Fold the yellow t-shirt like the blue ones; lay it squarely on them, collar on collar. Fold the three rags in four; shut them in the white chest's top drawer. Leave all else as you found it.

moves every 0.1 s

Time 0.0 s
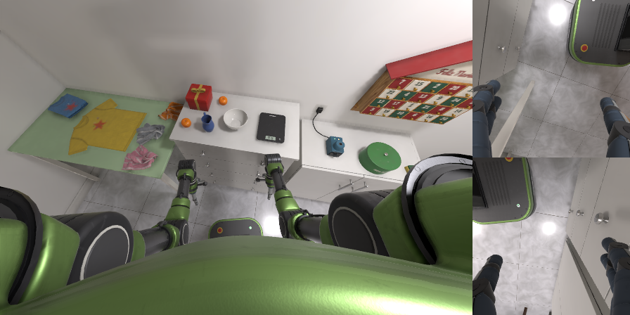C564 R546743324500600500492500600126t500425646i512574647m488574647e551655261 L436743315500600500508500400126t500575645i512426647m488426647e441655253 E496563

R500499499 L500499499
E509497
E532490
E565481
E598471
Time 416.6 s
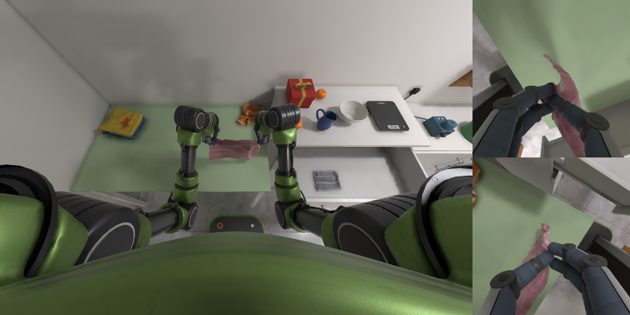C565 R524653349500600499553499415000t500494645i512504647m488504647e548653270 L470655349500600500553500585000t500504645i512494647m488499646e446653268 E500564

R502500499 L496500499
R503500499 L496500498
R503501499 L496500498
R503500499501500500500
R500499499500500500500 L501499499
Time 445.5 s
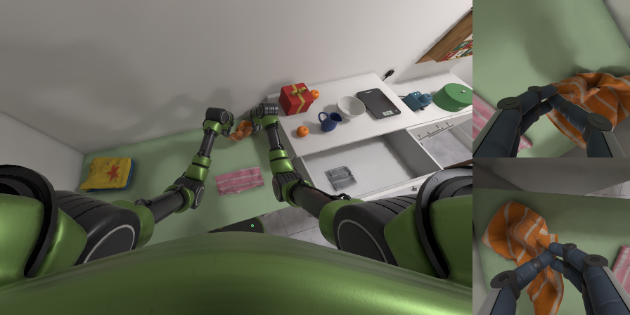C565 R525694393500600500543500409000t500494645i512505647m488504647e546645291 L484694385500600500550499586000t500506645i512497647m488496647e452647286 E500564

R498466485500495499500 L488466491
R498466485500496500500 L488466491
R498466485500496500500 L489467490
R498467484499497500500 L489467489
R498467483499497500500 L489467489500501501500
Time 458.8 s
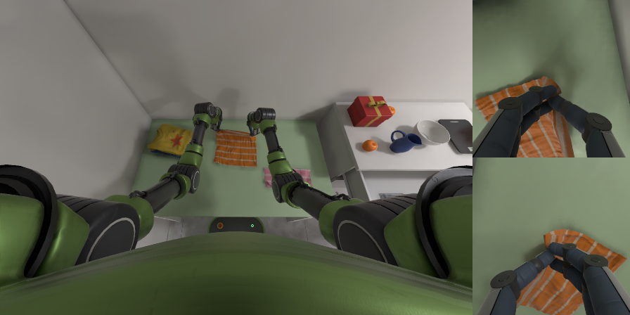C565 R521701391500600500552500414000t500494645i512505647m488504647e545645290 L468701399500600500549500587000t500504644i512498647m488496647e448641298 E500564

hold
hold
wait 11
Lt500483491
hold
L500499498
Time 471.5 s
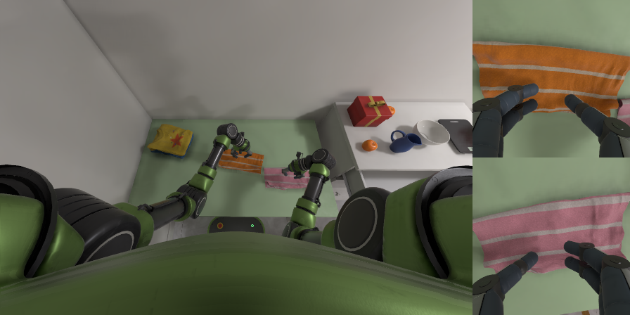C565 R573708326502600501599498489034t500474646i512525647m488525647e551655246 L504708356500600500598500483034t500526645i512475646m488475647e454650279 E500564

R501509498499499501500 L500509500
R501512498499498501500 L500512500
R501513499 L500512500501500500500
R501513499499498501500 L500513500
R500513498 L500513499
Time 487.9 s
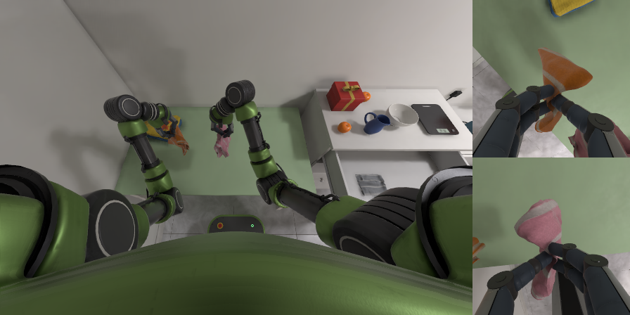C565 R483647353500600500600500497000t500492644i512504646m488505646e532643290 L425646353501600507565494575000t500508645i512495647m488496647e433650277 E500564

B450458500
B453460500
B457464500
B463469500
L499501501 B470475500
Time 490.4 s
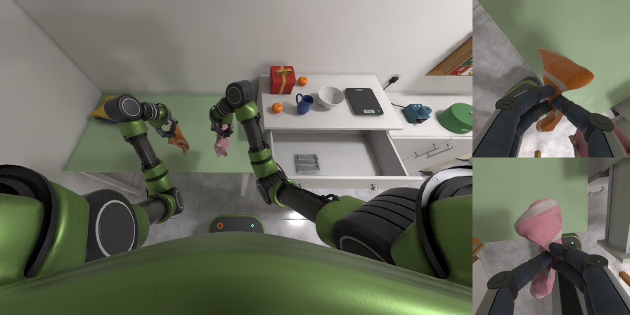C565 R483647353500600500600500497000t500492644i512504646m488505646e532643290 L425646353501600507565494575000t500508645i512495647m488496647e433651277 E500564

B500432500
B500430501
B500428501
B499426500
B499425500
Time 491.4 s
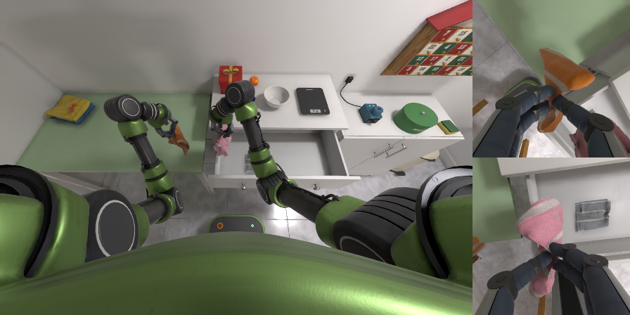C565 R483647353500600500600500497000t500492644i512504646m488505646e531643291 L425646353501600507565494575000t500508645i512495647m488496647e433651277 E500564

B499427500
B499429500
B500431500
B500432501
B500434501
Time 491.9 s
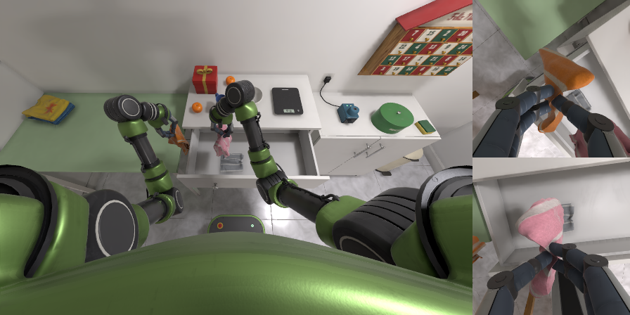C565 R483647353500600500600500497000t500492644i512504646m488505646e535643291 L425646353501600507565494575000t500508645i512495647m488496647e436651277 E500564

B499437500
B499441500
B500444500
B500447500
B500450500
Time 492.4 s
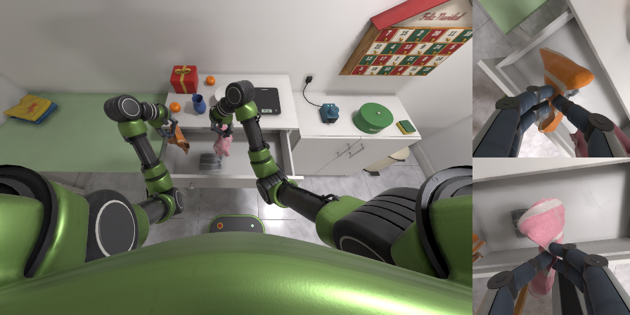C565 R482647353500600500600500497000t500492644i512504646m488505646e531643291 L425646353501600507565494575000t500508645i512495647m488496647e432651277 E500564

B500454501
B500458501
B500463500
B500467500
B500472500
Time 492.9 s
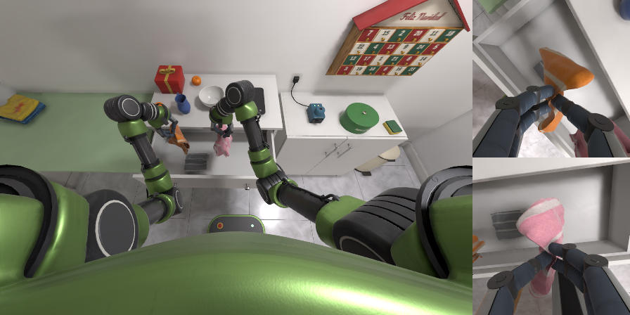C565 R482647353500600500600500497000t500492644i512504646m488505646e531643291 L425646353501600507565494575000t500508645i512495647m488496647e432651277 E500564

B499476500
B500481500
B500486500
B500491500
hold
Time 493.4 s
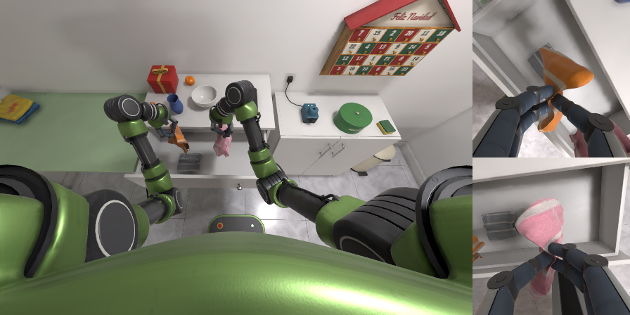C565 R482647353500600500600500497000t500492644i512504646m488505646e531643291 L425646353501600507565495575000t500508645i512495647m488496647e432651277 E500564

hold
hold
hold
hold
hold
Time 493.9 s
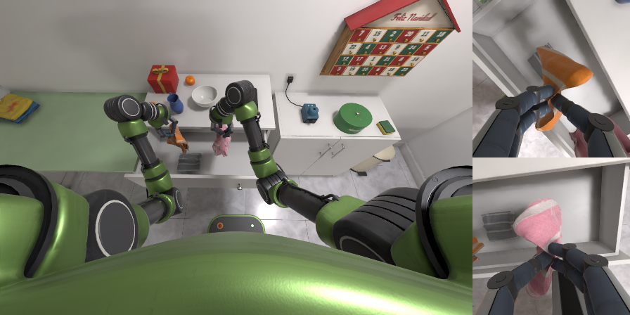C565 R483647353501600500600499497000t500492644i512504646m488505646e532643291 L425646353501600507565494575000t500508645i512495647m488496647e433651277 E500564

hold
hold
hold
hold
hold
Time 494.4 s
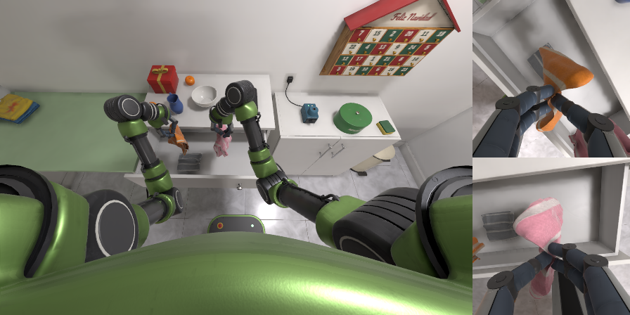C565 R483647353500600500600500497000t500492644i512504646m488505646e532643291 L425646353501600507565494575000t500508645i512495647m488496647e433651277 E500564

hold
hold
hold
hold
hold
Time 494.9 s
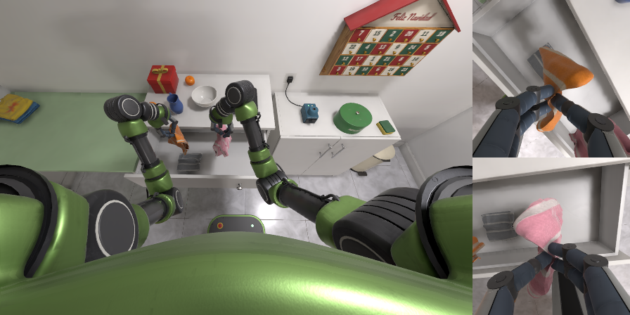C565 R483647353500600500600500497000t500492644i512504646m488505646e531643291 L425646353501600507565494575000t500508645i512495647m488496647e433651277 E500564

hold
hold
hold
hold
hold
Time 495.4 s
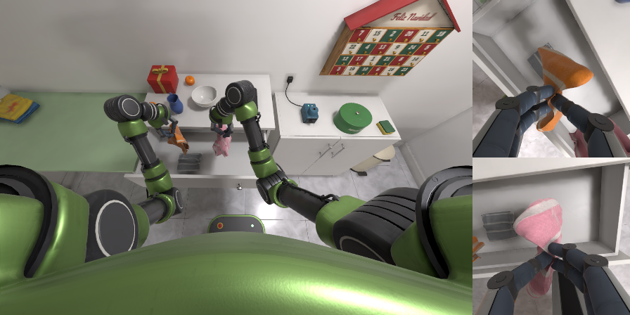C565 R483647353500600500600500497000t500492644i512504646m488505646e532643291 L425646353501600507565494575000t500508645i512495647m488496647e433651277 E500564

hold
hold
hold
hold
hold
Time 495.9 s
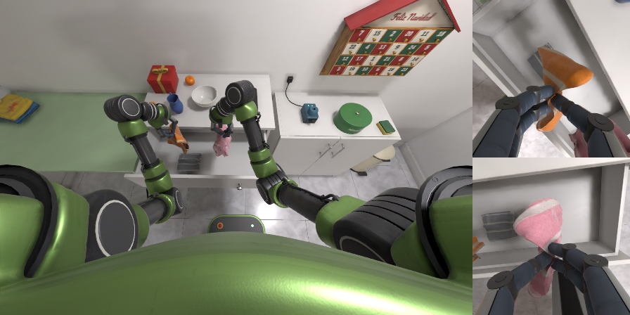C565 R483647353500600500600500497000t500492644i512504646m488505646e532643291 L425646353501600507565494575000t500508645i512495647m488496647e433651277 E500564

hold
hold
hold
R499503499 L499499499500499500500
R498508499 L496499499
R495516498500500501500 L492499499500497500500
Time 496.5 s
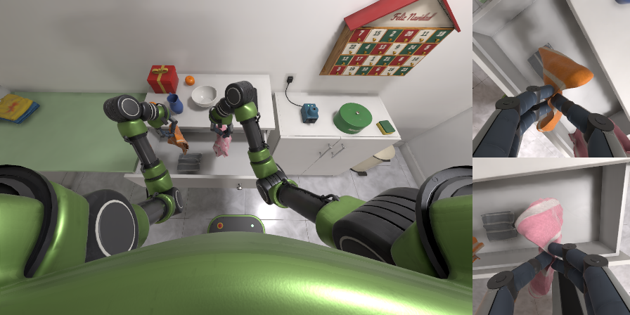C565 R482649353500600500600500497000t500492644i512504646m488505646e532643290 L424646353501600507565494576000t500508645i512495647m488496647e433650277 E500564

R493522498 L489499498500496500500
R491527498500499502500 L486499498499495500500
R489531498 L484499498499495500500
R488533498501499502500 L483499499499495500500
R488534498 L483499499499494501500
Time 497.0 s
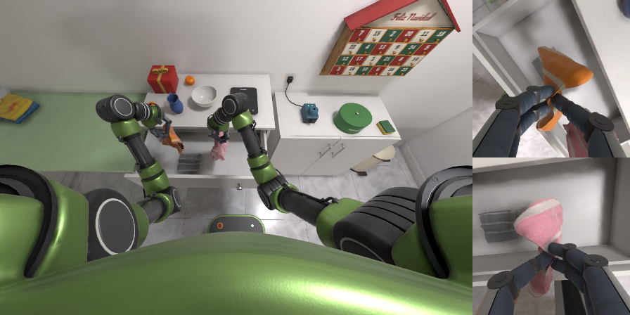C565 R478661353499600500600501498000t500492644i512504646m488505646e533646285 L418646353501600506559495580000t500508645i512495647m488496647e431650277 E500564

R488533499501499502500 L483499499499494501500
R489534498 L483499498499494501500
R489534498500499502500 L483499498500495500500
R489533498500500502500 L484499498500495500500
R489530499 L485499499499495500500
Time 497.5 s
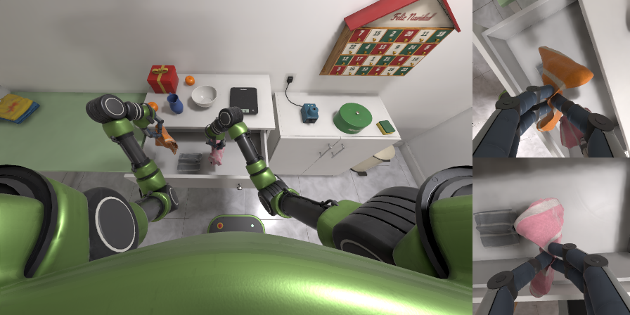C565 R472675353497600500600503499000t500492644i512504646m488505646e534647281 L410646353500600505553496585000t500508645i512495647m488496647e428649278 E500564

R491527498500500502500 L487499499499495500500
R493521499 L489498499499496500500
R496515499 L493498498500497501500
R498507499 L497498499
hold
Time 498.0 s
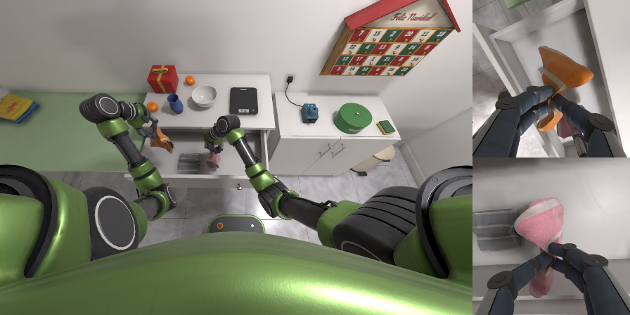C565 R469686352495600500600505499000t500492644i512504646m488505646e534648280 L405646353499600503547497588000t500508645i512495647m488496647e427649279 E500564

L501499499500500500500
hold
hold
hold
hold
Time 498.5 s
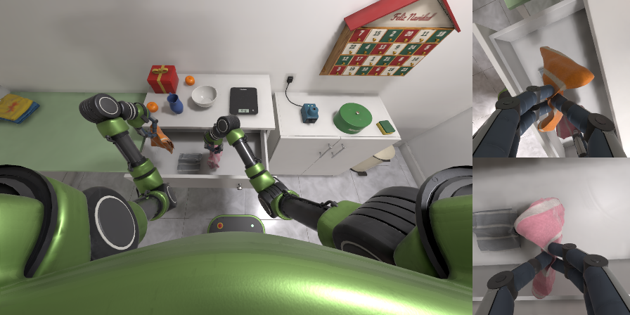C565 R468686352495600500600505499000t500492644i512504646m488505646e534648280 L405646353500600503547497588000t500508645i512495647m488496647e426649279 E500564

hold
L502499498
hold
hold
L502499499
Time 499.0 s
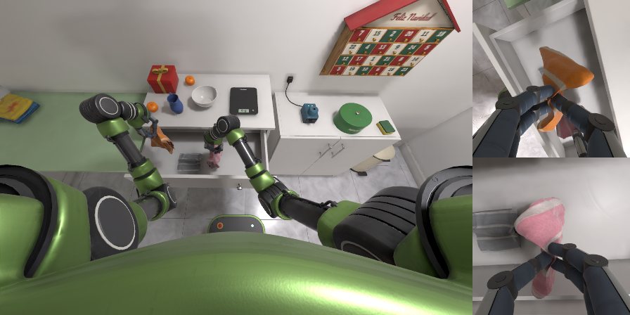C565 R469686352495600500600505499000t500492644i512504646m488505646e534648280 L405646353500600503547497588000t500508645i512495647m488496647e426649279 E500564

hold
hold
hold
hold
hold
hold
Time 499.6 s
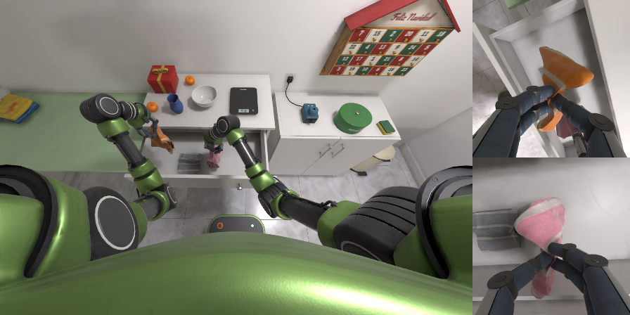C565 R468686352495600500600505499000t500492644i512504646m488505646e534648280 L405646353500600503547497588000t500508645i512495647m488496647e427649279 E500564

R507502499501499500500
R515504499
R529506499
R544507499
R567507499
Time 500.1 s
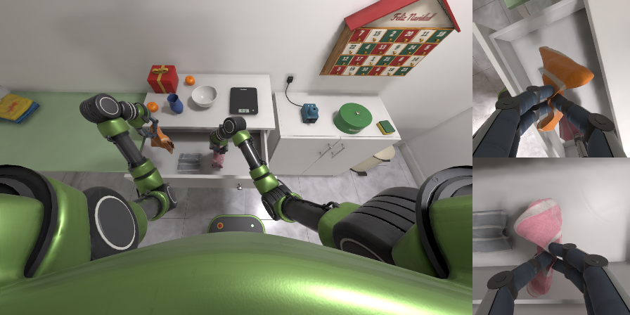C565 R477688353495600500600505500000t500492644i512504646m488505646e538650277 L405646353500600503547497588000t500508645i512495647m488496647e427649279 E500564

R575509499
R523524499500500497500
R455541499500500494500
R411555499500499492500
R406558499500500492500
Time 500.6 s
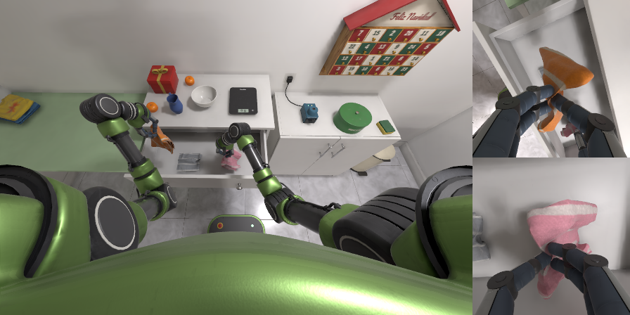C565 R478701353500600500600500500000t500492644i512504646m488505646e536650277 L405646353499600503547497588000t500508645i512495647m488496647e426649279 E500564

R422550498500500492500
R439538498501500493500
R456525498501500493500
R468516498501500494500
R481507498501500496500
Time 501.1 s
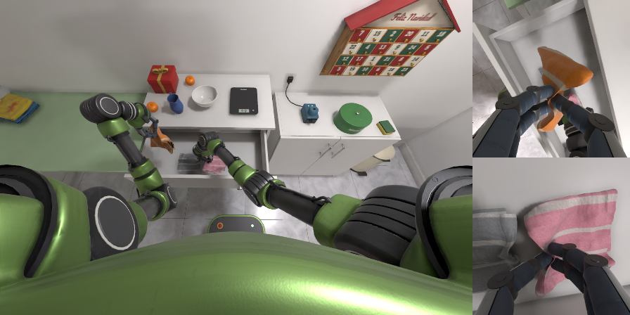C565 R452718353512599500599488500000t500492644i512504646m488505646e518638289 L405646353499600503547497588000t500508645i512495647m488496647e427649279 E500564

hold
hold
hold
hold
hold
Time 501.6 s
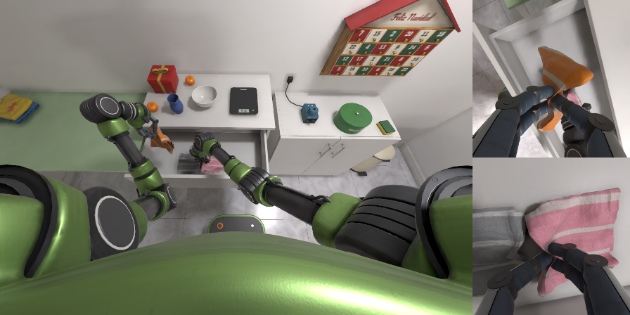C565 R450719352514599500599486500000t500492644i512504646m488505646e515637290 L405646353500600503547497588000t500508645i512495647m488496647e427649279 E500564

hold
hold
hold
hold
hold
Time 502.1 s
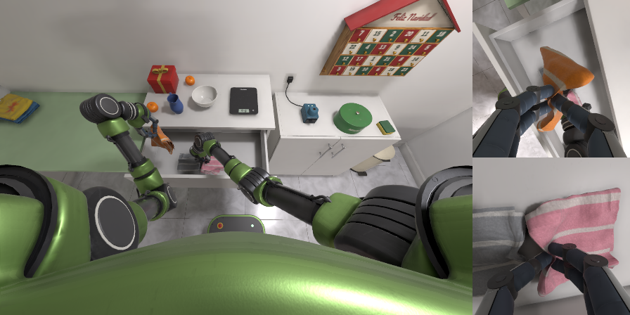C565 R450719352514599500599486500000t500492644i512504646m488505646e515637290 L405646353500600503547497588000t500508645i512495647m488496647e427649279 E500564

hold
hold
R501500499
R501503499
R502505499
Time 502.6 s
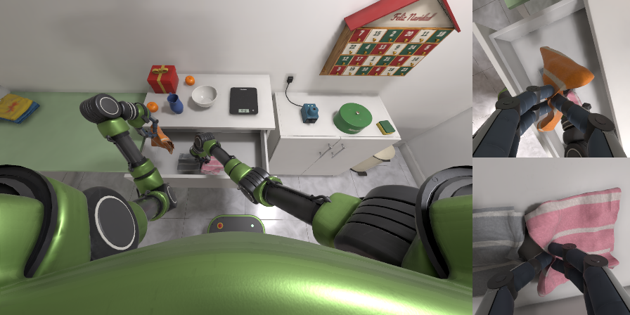C565 R450719352514599500599486500000t500492644i512504646m488505646e515637290 L405646353500600503547497588000t500508645i512495647m488496647e427649279 E500564

R502504499
hold
hold
hold
Rt500514492i500489494m500489494
